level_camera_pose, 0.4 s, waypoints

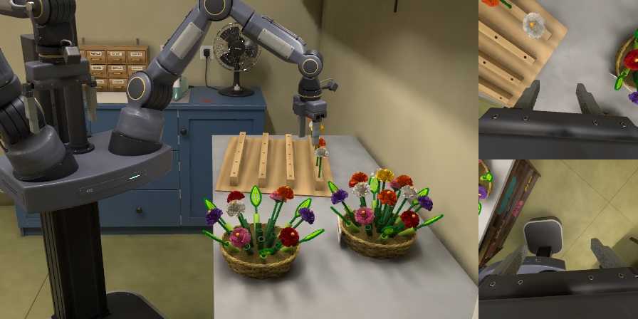R -345 308 943, 0 100 0, -73 0 -69, 110. L 220 493 1399, 4 100 3, 45 0 -89, 62. Base. Camera 1512, 1 38 93, 100 -2 0
R414577486500600500427500431110 L555623600504600503545500411062 B500500500

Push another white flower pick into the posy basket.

L570634625500600500543500410062
